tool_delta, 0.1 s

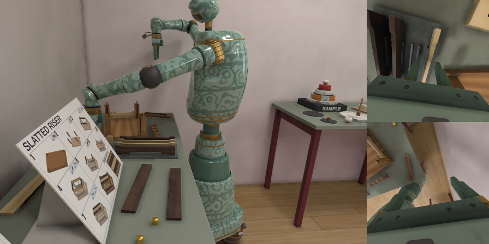R -179 113 1758, 0 100 1, 1 -1 100, 110. L -395 444 1091, 0 100 0, -6 0 100, 36. Base. Camera 485, 1 31 95, 100 -4 0

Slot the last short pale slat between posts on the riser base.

R500500500 L499501501 B500500500
